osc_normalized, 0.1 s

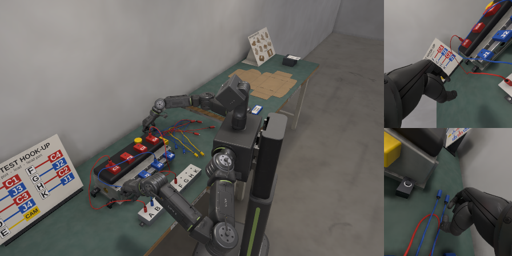R 650 -207 53, 0 1 -100, 59 80 0, 8, tips 15 25 90, 14 55 92, 5 36 63, -8 34 55, -18 33 50. L 381 429 236, 30 11 -95, -92 29 -26, 14, tips 12 -21 104, 13 -59 105, 5 -36 62, -8 -34 56, -18 -33 50. Base. Camera -136 1075 1137, 29 -76 -58, -93 -36 1

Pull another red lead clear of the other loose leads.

[0.002, 0.001, -0.002, 0.000, 0.000, 0.000, 0.79, 0.000, 0.000, 0.000, 0.000, 0.000, 0.000, 0.000, 0.000, 0.000, 0.000, 0.000, 0.000, 0.000, 0.000, 0.000, 0.000, 0.000, 0.000, 0.000, 0.000, 0.000, 0.64, 0.000, 0.000, 0.000, 0.000, 0.000, 0.000, 0.000, 0.000, 0.000, 0.000, 0.000, 0.000, 0.000, 0.000, 0.000, 0.000, 0.000, 0.000]
